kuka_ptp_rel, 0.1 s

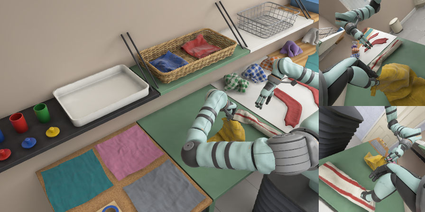R joints 32 48 -19 109 116 -102 -17, 426 -195 135, 0 0 -100, 1 100 0, 40, tips 12 13 104, 18 66 105, 3 66 105. L joints 58 38 -52 100 97 -70 -3, 459 5 137, 1 -7 -100, -12 99 -7, 0, tips 12 -30 106, 19 -40 105, 3 -39 106. Torso joints 236. Base. Camera -146 796 1028, 64 -42 -65, -58 -81 -4

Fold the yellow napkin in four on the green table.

R: GRIP(39.9)
L: PTP_REL {A1 -1.43, A2 1.06, A3 1.04, A4 0.45, A5 0.81, A6 0.90, A7 -2.11}
